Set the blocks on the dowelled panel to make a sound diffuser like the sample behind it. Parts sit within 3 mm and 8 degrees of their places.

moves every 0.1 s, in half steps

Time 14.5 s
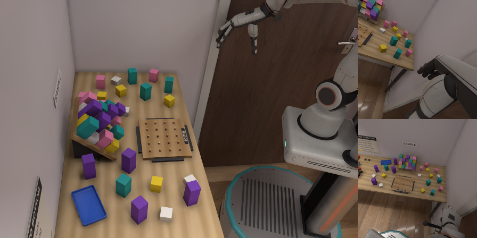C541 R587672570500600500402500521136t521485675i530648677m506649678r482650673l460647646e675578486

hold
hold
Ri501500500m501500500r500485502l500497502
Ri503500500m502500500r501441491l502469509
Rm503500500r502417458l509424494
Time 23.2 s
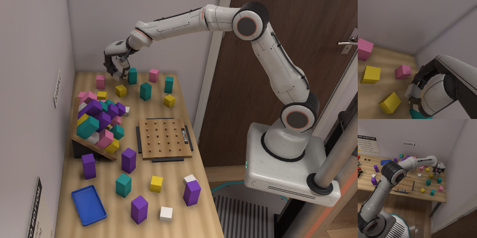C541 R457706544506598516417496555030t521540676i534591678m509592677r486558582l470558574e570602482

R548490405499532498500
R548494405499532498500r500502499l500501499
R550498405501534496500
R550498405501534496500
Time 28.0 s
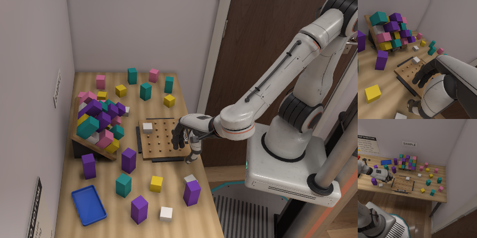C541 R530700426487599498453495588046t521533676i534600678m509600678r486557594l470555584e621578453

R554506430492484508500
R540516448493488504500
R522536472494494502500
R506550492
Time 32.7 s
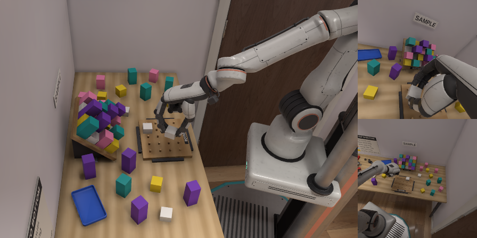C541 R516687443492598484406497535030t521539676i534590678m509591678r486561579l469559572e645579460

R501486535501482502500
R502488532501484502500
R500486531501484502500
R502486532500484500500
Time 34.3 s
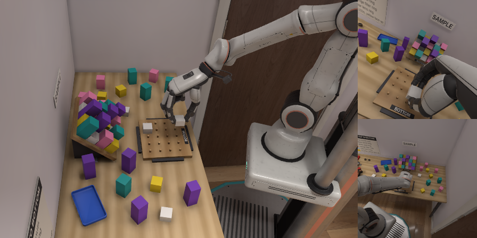C541 R524701470499598481401496485030t521539676i534590678m509591678r486561579l469559572e631578454

R502578501
R502556501
R504530499
hold
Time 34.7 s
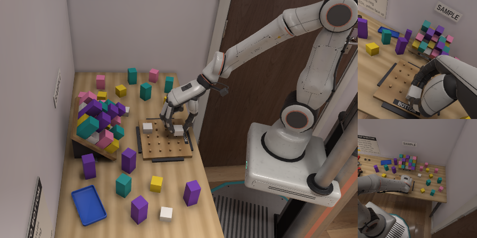C541 R524711471499598481401496485030t521539676i534590678m509591678r486561579l469559572e622578459

hold
R500498500
R500500500
R500502500
R498504501501500498500
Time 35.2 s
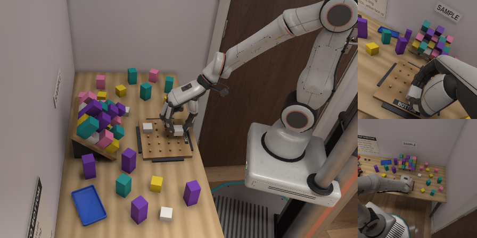C541 R524711470499598482401496485030t521539676i534590678m509591678r486561579l469559572e622578459

R498508499501498496500
R498510499
R500512500t502522494i498489497m499490497
R502516501t500505499i500497499m500498499
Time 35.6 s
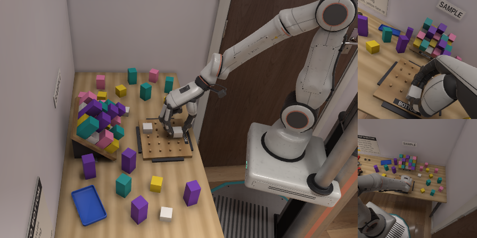C541 R524714470501598482401498484030t521539676i534590678m509591678r486561579l469559572e619578460

R502516501t500499500i500501500m500501500
R500510500t500499500
R500502500
hold
hold
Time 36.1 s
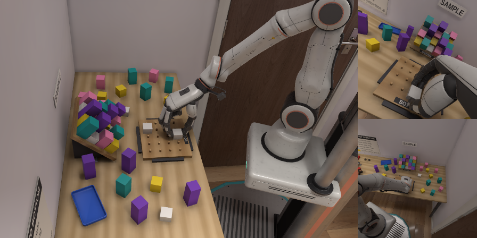C541 R524716470501598482401498485034t521537677i534592678m509592678r486561579l469559572e617578462

Rt500497500i500504500m500504500
Rt500496500i500505500m500505500
hold
Rt501500500i500503500r500497504l501498505
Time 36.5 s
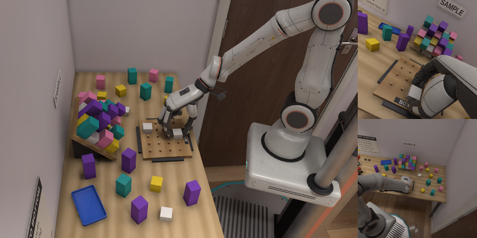C541 R524716470501598482401498485043t521533677i534597678m509597678r486561580l469559572e617578462

R502492499t500499500i500504500m500503500r500495506l500498505
R502474501m500503500r500499507l501497508
R498458507500502500500t500499500r500499505l500499505
R483456523l500500504
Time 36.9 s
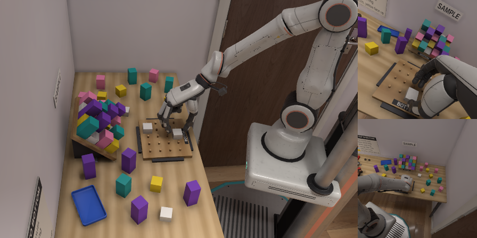C541 R523710471500598482401498485046t521533677i534600678m509600678r486558588l469556581e621578459

R467466540500504500500r500500503l501500502
R450480561500508500500r500500503l501500502
R436492570500510500500r500500503l501500502
R425500571500510500500r500500503l500500502
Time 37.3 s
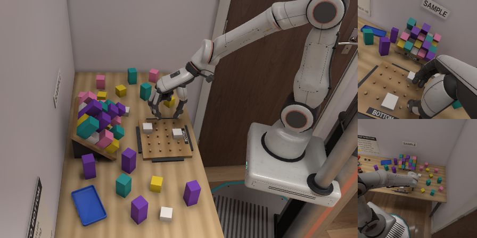C541 R511706485500598482400498491046t521533676i534600678m509600678r486557591l470556583e614579464

R418506565502510499500r500500503l500499502
R414506557502510501500
R409506548503510503500
R405506541501510504500
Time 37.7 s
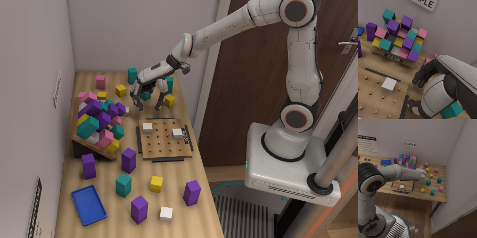C541 R491708497499598482400499498046t521533676i534600678m509600678r486557594l469555585e599583473

R403510531501510504500
R405512525503510503500
R417514515503510503500
R440516507
